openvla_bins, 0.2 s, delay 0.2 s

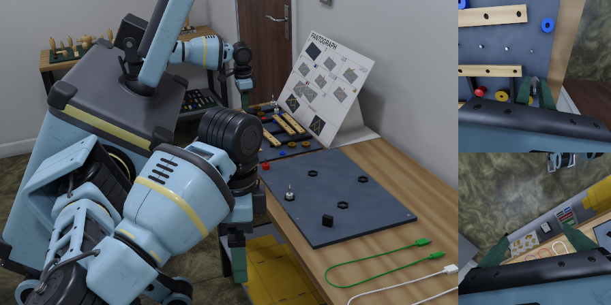R 19 156 784, 8 88 47, 3 -48 88, 110. L 60 -170 1812, 8 87 48, -16 -47 87, 17. Base. Camera 744, -8 -87 -48

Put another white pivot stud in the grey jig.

128 128 128 128 128 128 255 127 123 125 128 128 128 0 128 128 128
